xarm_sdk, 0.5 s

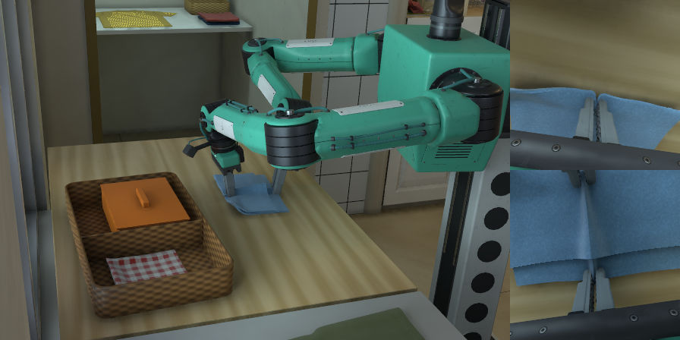R 425 -50 776, 18 3 -98, 19 -98 0, 4. L 547 -34 778, -16 -3 -99, 20 -98 0, 5. Base. Camera 696 1463 1490, -13 -91 -40, -99 12 4
right.set_servo_cartesian([425.0, -50.3, 775.6, 179.9, -10.4, 11.2])
right.set_gripper_position(34)
left.set_servo_cartesian([546.9, -34.0, 778.1, 179.9, 9.4, 11.4])
left.set_gripper_position(39)
base.move(0.0, 0.0, 0.0)

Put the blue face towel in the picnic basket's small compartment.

right.set_servo_cartesian([425.1, -49.9, 796.4, 179.9, -10.2, 11.1])
right.set_gripper_position(33)
left.set_servo_cartesian([546.6, -33.7, 797.7, 179.9, 9.5, 11.4])
base.move(-0.1, 0.0, 0.0)
